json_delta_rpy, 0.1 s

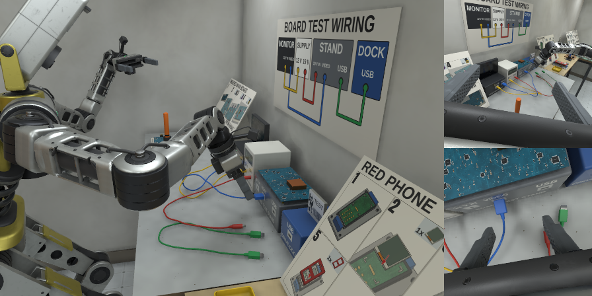R 515 -320 91, 42 -15 -89, -34 -94 0, 72. L 443 298 359, 34 -94 -7, -93 -33 -13, 110. Base. Camera 87 -961 480, 46 82 -34, 87 -49 0

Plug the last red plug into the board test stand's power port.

{"right": {"position": {"x": -13.5, "y": -8.8, "z": -3.3}, "rotation": {"roll": 0.1, "pitch": 0.3, "yaw": -0.8}}}
